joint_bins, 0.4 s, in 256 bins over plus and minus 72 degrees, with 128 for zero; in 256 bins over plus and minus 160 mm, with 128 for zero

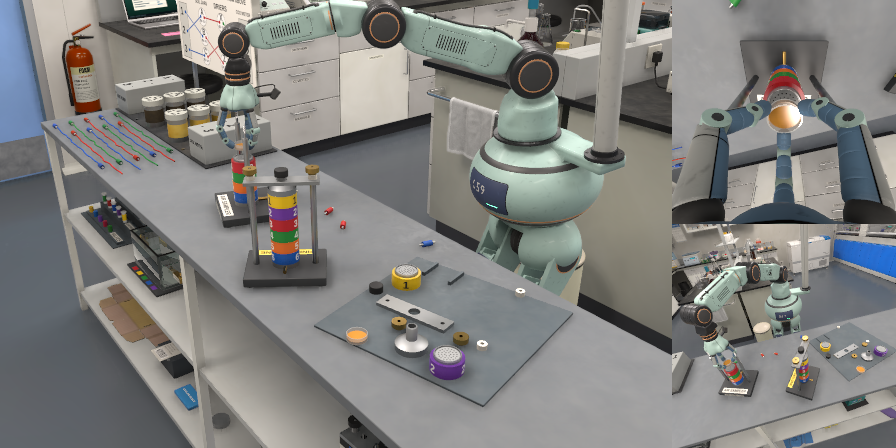R joints 25 61 36 2 78 -74, 627 -289 191, 0 0 -100, 66 75 0, 35, tips 0 -24 146, 22 13 147, -23 13 146. Torso joints 306. Base. Camera 1166 1331 783, -40 -81 -44, -89 45 -2

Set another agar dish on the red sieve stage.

128 128 129 128 127 128 36 128 128 128 128 128 128 128 128 128 128 128 128 128
